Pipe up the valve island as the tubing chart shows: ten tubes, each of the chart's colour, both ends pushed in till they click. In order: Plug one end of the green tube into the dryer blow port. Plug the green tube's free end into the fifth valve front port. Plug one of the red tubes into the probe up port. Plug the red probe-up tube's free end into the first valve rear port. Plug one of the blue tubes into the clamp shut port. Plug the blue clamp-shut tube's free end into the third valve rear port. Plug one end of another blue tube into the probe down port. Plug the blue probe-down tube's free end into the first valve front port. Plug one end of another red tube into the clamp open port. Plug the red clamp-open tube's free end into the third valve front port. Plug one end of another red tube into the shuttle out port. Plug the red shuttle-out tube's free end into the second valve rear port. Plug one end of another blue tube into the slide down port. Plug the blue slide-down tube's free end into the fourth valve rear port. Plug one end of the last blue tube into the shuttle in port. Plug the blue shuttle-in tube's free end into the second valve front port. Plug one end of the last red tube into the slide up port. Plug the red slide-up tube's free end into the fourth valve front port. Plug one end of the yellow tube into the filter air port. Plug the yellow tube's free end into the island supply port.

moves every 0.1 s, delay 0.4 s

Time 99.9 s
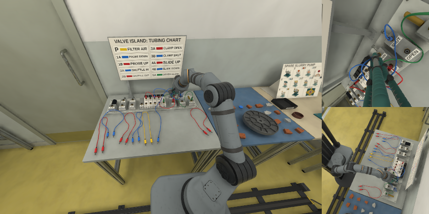C544 R525636429478582553596529495014e558566334 E495544

R499505500
R499506500
R499507500
R499508500
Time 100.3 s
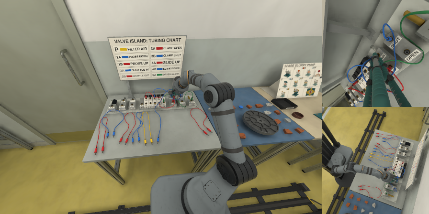C544 R525638429478582553596529495014e558566335 E495544

R499509500
R499508500
R499510500
R499512500
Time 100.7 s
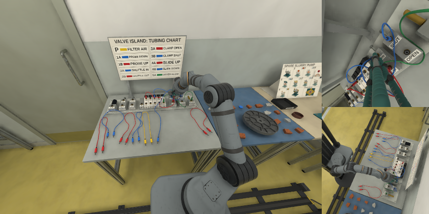C544 R525639429478581554596529495014e558567335 E495544

R500501501499500500500
R499500501
hold
hold
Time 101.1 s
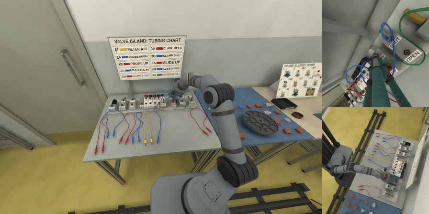C544 R525640429478581554596529496014e558567335 E495544

hold
hold
R499504500
R500508499
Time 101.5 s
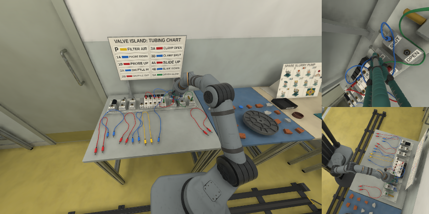C544 R525640429478582553596529495014e558567335 E495544

R500511499
R500514498498500499500
R500518498
R500520498
R500517497
